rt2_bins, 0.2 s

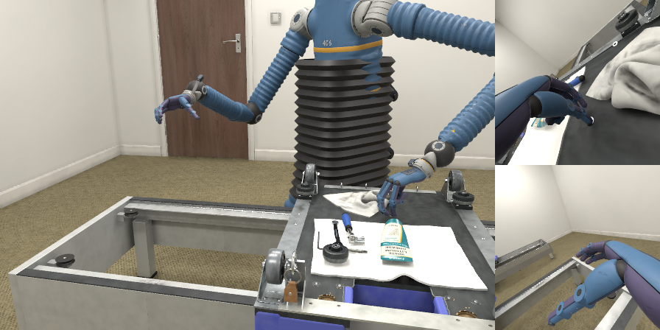R 841 -1 278, 25 85 -47, 97 -24 9, 116, tips 15 -27 139, 23 111 142, 6 111 142, -11 111 137. L 421 666 20, 28 -6 -96, -94 20 -29, 19, tips 16 -25 144, 24 -59 142, 6 -59 142, -9 -32 70. Camera 1417 1496 517, -49 -83 -27, -86 51 -2

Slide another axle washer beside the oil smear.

0 128 128 128 128 128 128 0 128 128 128 128 128 128 128 128 128 128 128 128 142 128 128 128 128 106 218 128 128 128 128 128 128 128 128 128 128 128 128
